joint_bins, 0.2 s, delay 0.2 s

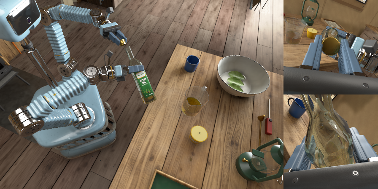R joints -10 -32 13 129 -89 28 -154, 426 -240 232, 99 -10 -9, 1 -60 80, 66. L joints -29 -4 9 104 69 35 107, 386 -94 302, 29 -96 -2, -94 -29 19, 32. Torso joints 252. Camera 209 -764 869, 23 50 -84, 93 -37 3

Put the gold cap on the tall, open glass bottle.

128 128 128 128 128 128 128 151 128 128 128 128 128 128 128 0 128
